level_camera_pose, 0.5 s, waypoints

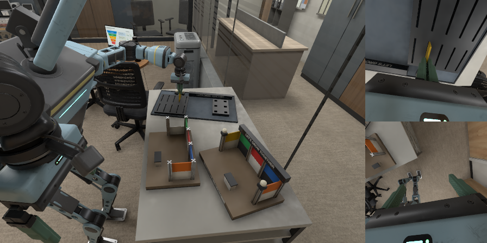R -185 305 165, 0 100 1, -9 1 -100, 110. L -12 624 1060, -1 100 0, -99 -1 15, 3. Base. Camera 699, 0 63 77, 100 -1 0
R454576291500600501491501400110 L497656515499600500401499515003 B500500500

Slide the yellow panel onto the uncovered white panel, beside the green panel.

L496635478500600500426500567000
